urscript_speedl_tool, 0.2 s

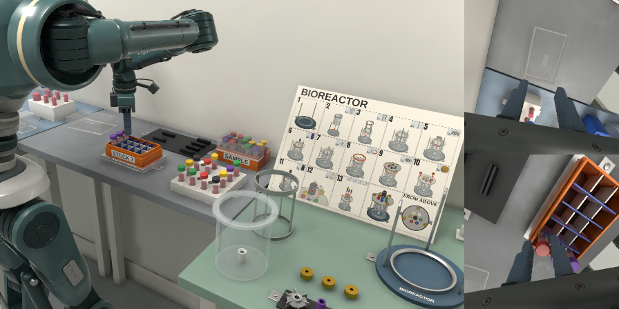R -298 496 1153, -1 100 1, 27 1 -96, 25. L -480 376 1356, 0 100 0, -35 0 -94, 40. Base. Camera 578, 2 44 90, 100 -5 0

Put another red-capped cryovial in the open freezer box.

speedl(in_tool([0.000, 0.000, -0.018, 0.00, 0.00, 0.00]), a=5) # right
rq_move(197) # right
speedl(in_tool([0.000, 0.000, 0.000, 0.00, 0.00, 0.00]), a=5) # left
rq_move(163) # left
set_base([0.000, 0.000, 0.00])
